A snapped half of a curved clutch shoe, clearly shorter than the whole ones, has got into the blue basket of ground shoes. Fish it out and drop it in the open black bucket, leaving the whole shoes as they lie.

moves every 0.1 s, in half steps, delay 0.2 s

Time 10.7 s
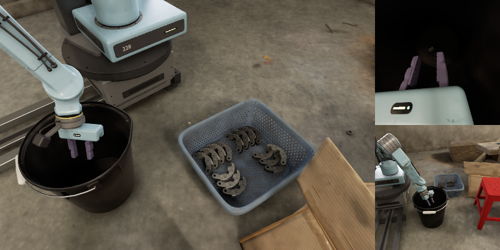C550 R424637337496590456401501510036e393517370

R502438510
R501422511
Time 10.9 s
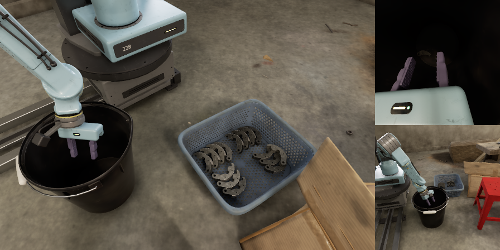C550 R424634337496590456401501510059e393513372

R501414514
R504414514
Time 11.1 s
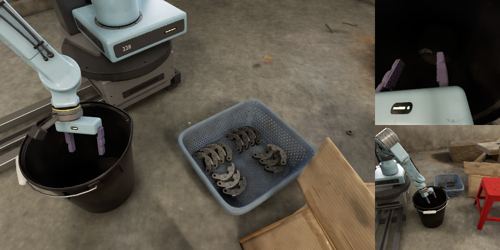C550 R424624339496590456401501510072e395505376

R504414514
R502418513
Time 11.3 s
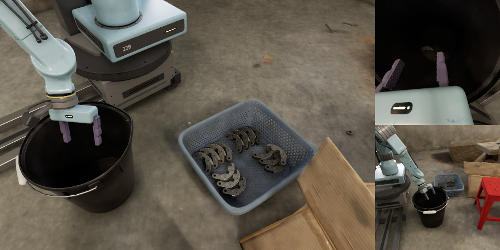C550 R424615341496590456401501510072e398495381

R501434511
R500454508
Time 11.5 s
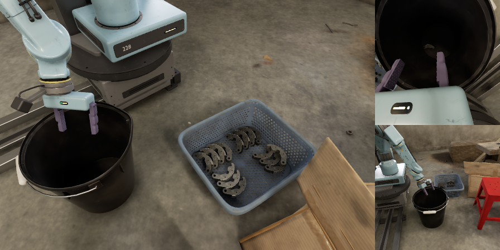C550 R425605342496590456401501510072e402485387

R500476503
R500492500
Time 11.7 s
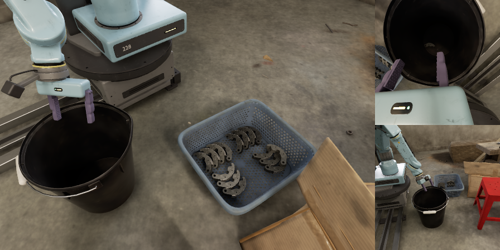C550 R425601343496590456401501510072e404480391

R500500500
hold
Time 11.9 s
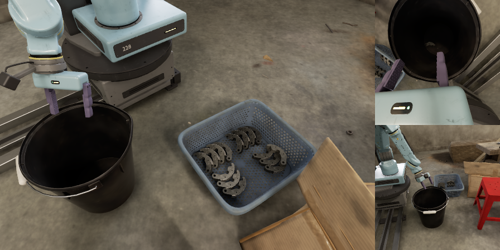C550 R425599343496590456401501510072e405479392

hold
hold
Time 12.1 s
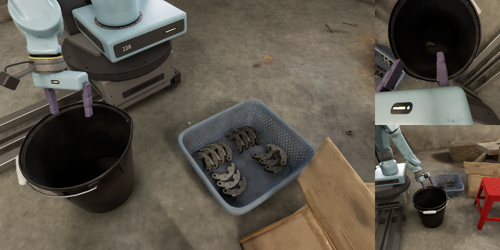C550 R425599343496590456401500510072e405479392

hold
hold
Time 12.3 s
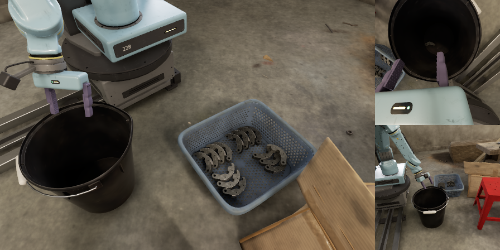C550 R425599343496590456401500510072e405479392

hold
hold
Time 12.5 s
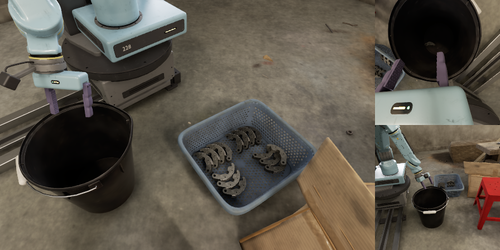C550 R425599343496590456401500510072e405479392

hold
hold
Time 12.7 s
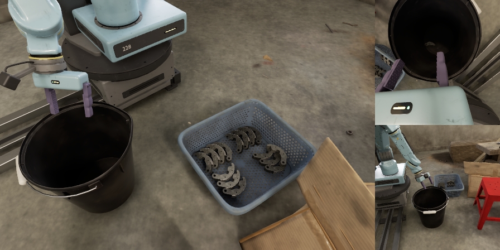C550 R425599343496590456401500510072e405479392

done
